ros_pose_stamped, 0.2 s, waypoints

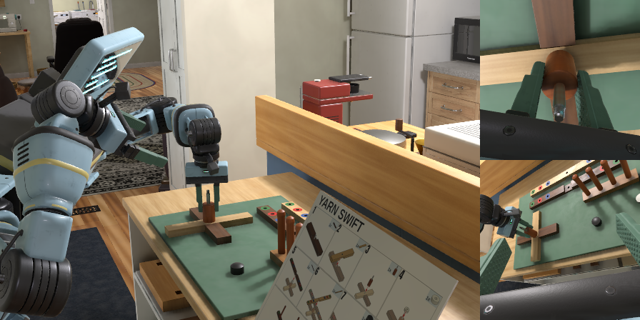R 397 -199 366, 60 63 -50, 48 -78 -41, 110. L 454 227 74, 0 0 -100, -100 -9 0, 32. Base. Camera 664 -1414 682, -7 96 -28, 100 6 -3
right_pose: {position: {x: 0.3971, y: -0.1986, z: 0.3660}, orientation: {x: -0.854, y: -0.139, z: -0.399, w: 0.305}}
right_gripper: {position: 0.1100}
left_pose: {position: {x: 0.4535, y: 0.2271, z: 0.0738}, orientation: {x: 0.739, y: -0.674, z: 0.000, w: 0.000}}
left_gripper: {position: 0.0320}
base: {forward: 0.0000, left: 0.0000, turn_left: 0.000}

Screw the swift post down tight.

right_pose: {position: {x: 0.3973, y: -0.1980, z: 0.3661}, orientation: {x: -0.854, y: -0.139, z: -0.399, w: 0.305}}
left_pose: {position: {x: 0.4536, y: 0.2293, z: 0.0724}, orientation: {x: 0.543, y: -0.840, z: 0.000, w: 0.000}}
left_gripper: {position: 0.0000}
base: {forward: 0.0001, left: -0.0001, turn_left: 0.000}
